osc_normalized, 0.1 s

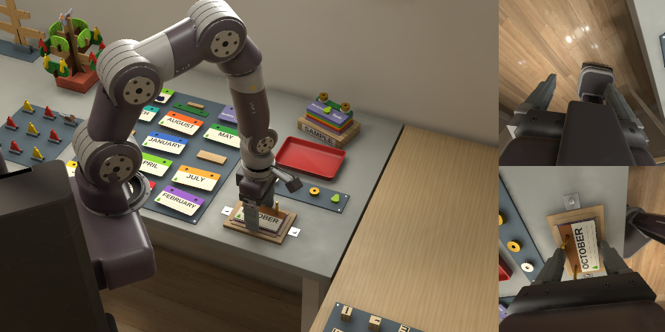R 82 -484 25, 0 0 -100, -71 71 0, 68. L 451 236 100, 0 0 -100, 0 -100 0, 94. Base. Camera -987 -96 1235, 69 -24 -69, -35 -94 -3

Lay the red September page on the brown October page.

[0.000, 0.001, 0.018, 0.000, 0.000, 0.000, -0.45, 0.000, 0.000, 0.000, 0.000, 0.000, 0.000, -1.00, 0.000, 0.000, 0.000]
